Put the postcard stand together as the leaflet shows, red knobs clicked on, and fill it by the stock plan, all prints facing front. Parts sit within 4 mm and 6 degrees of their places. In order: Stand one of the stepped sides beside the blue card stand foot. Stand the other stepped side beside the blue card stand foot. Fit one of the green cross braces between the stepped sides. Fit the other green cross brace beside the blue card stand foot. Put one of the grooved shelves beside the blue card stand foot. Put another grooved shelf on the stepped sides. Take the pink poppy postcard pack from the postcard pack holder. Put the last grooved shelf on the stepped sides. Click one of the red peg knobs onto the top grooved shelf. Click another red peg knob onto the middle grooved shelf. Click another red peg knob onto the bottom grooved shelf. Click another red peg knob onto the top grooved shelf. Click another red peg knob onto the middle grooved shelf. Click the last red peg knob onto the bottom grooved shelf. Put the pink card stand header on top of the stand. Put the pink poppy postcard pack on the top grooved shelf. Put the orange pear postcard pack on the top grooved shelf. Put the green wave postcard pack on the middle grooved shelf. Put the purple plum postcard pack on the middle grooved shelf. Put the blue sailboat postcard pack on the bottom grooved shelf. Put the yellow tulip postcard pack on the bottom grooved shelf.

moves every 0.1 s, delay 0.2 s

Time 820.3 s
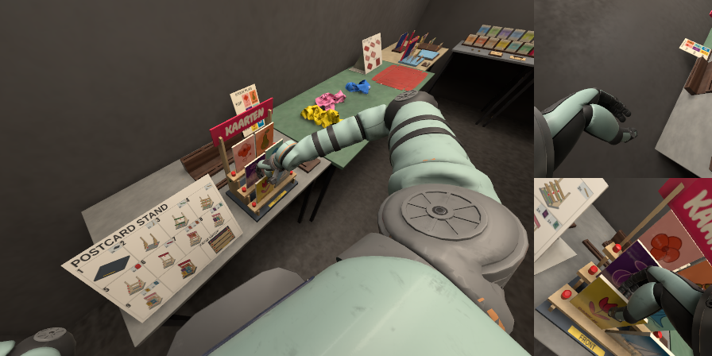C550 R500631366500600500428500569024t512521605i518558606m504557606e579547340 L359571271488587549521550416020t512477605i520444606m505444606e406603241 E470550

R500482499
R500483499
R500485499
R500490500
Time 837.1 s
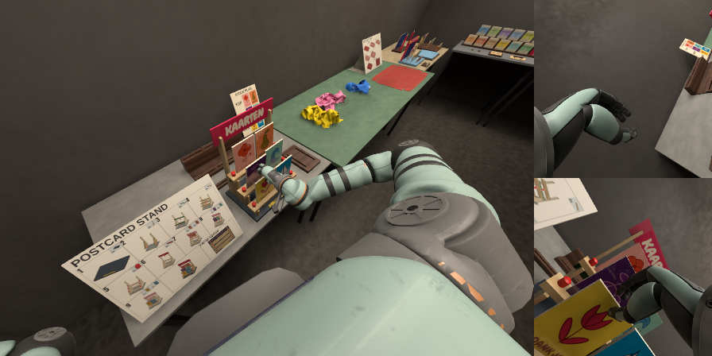C550 R499627365478579557441443557024t512521605i518558606m504557606e589571329 L358571271488587549521550416020t512477605i520444606m505444606e405603242 E470550

hold
R502498498
R503498497
R503496496
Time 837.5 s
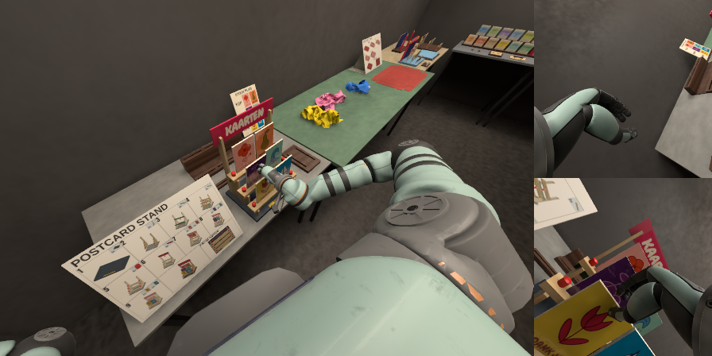C550 R500627365478579557441443557024t512521605i518558606m504557606e590571329 L358571271488587549521550416020t512477605i520444606m505444606e405603242 E470550

R504492495
R505482495
R504473497
R497468503e501479506
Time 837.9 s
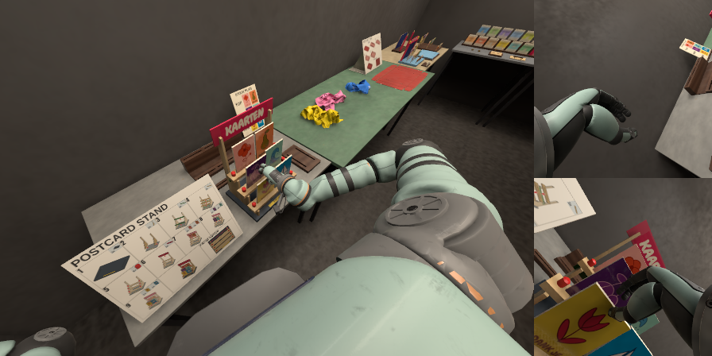C550 R501623363478579557441443557024t512521605i518558606m504557606e592568329 L358571271488587549521550416020t512477605i520444606m505444606e405603242 E470550

R488468509
R482479515501500500500
R480493517501500501500
R485503513
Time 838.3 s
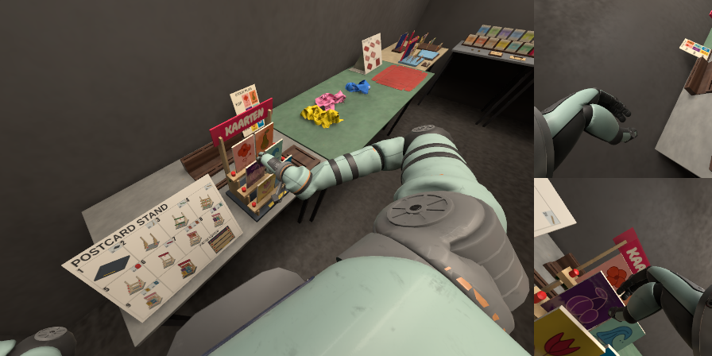C550 R497612367478579557441442556024t512521605i518558606m504557606e590562332 L358571271488587549521550416020t512477605i520444606m505444606e405603242 E470550

R492506508
R496504504
R498500502
R498498501
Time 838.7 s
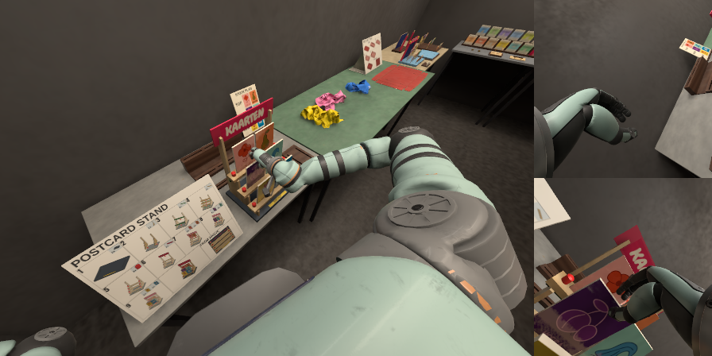C550 R492614372477579557441442556024t512521605i518558606m504557606e586565334 L359571271488587549521550416020t512477605i520444606m505444606e406603241 E470550

R498498501
R498499501
R498499501
hold
